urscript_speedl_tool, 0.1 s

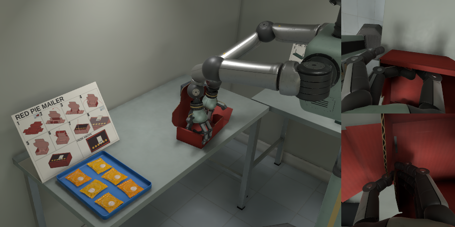R 214 1032 1634, -7 100 5, -55 0 -84, 0, tips 0 -11 143, 23 1 144, 0 3 145, -23 4 147. L 157 1008 1427, 10 96 -25, -82 23 53, 0, tips 0 33 146, 23 -38 146, 0 22 103, -23 -33 147. Base. Camera 1051, 1 52 85, 100 -2 0

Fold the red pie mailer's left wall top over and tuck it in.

speedl(in_tool([0.000, 0.000, 0.000, 0.00, 0.00, 0.00]), a=5) # right
rq_move(255) # right
set_thumb([0.000, 0.000, 0.000]) # right
set_index([0.000, 0.000, 0.000]) # right
set_middle([0.000, 0.000, 0.000]) # right
set_ring([0.000, 0.000, 0.000]) # right
speedl(in_tool([0.017, 0.000, 0.003, 0.00, 0.00, 0.00]), a=5) # left
rq_move(254) # left
set_thumb([0.000, 0.000, 0.000]) # left
set_index([0.000, 0.000, 0.000]) # left
set_middle([0.000, 0.000, 0.000]) # left
set_ring([0.000, 0.000, 0.000]) # left
set_base([0.000, 0.000, 0.00])
